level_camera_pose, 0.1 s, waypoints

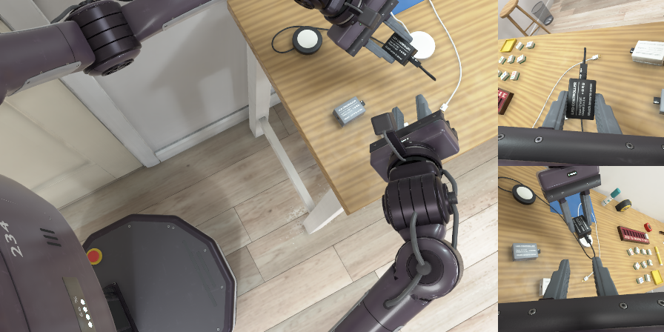R 242 692 257, 20 56 80, 73 -63 26, 30. L 253 766 404, 77 61 -22, -59 52 -61, 34. Camera 860, -1 97 24, 100 1 0
R560673314520556580573437526030 L563692351577561478441552439034

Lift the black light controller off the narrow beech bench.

R563679323 L564691351571560464430560462000
